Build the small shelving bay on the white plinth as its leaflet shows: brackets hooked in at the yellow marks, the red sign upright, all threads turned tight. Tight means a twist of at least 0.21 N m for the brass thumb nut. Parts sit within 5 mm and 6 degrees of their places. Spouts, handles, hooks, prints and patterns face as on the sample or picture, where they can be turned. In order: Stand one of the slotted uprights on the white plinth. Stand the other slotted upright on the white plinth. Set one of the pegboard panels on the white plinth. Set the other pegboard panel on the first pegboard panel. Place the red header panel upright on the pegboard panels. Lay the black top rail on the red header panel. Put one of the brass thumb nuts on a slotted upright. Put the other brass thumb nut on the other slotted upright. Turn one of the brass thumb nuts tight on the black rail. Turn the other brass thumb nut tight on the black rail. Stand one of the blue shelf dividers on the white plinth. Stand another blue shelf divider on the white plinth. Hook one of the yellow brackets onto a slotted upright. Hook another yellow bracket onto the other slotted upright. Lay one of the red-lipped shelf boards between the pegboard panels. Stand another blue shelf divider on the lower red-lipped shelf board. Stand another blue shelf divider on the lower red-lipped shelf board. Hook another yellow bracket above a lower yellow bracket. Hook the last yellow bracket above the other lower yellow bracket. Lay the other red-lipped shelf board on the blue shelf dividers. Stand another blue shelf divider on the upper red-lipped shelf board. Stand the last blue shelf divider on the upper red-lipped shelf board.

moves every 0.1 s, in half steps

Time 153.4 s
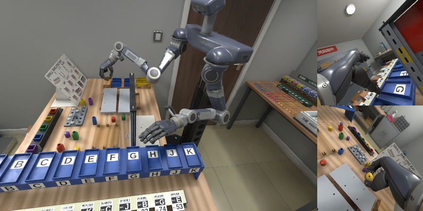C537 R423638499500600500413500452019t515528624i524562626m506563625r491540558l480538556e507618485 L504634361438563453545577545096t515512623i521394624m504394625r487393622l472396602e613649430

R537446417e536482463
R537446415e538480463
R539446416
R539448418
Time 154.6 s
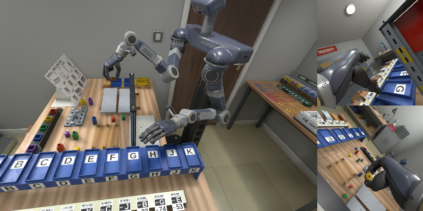C537 R449606442499600500412499452019t515528624i524562626m506563625r491540558l480538556e530603467 L504634361438563453545577545096t515512623i521394624m504394625r487393622l472396602e613649430

R550464415e527474487
R552468413e524474488
R552470413e524468488
R554474414498498501500
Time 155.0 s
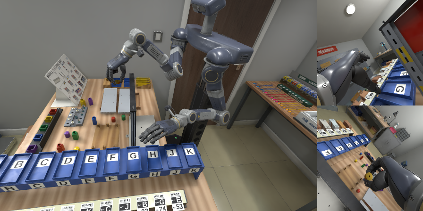C537 R460599422499600500412499452019t515528624i524562626m506563625r491540558l480538556e535597464 L504634361438563453545577545096t515512623i521394624m504394625r487393622l472396602e613649430

R554480414
R557486412
R559490413
R561496414
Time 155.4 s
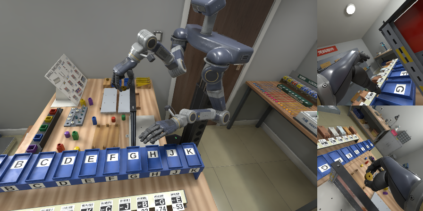C537 R472596402498600500413499451019t515528624i524562626m506563625r491540558l480538556e539590462 L504634361438563453545577545096t515512623i521394624m504394625r487393622l472396602e613649430

R560500417
R553502426
R545506438
R530512463
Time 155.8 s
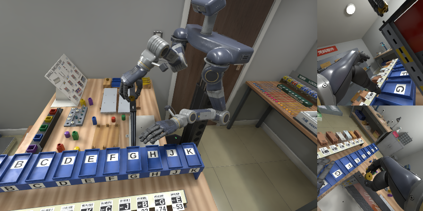C537 R484597385498600500413498451019t515528624i524562626m506563625r491540558l480538556e538581462 L504634360438563453545577545096t515512623i521394624m504394625r487393622l472396602e613649430

R515518484
R505512497
R503504503
hold
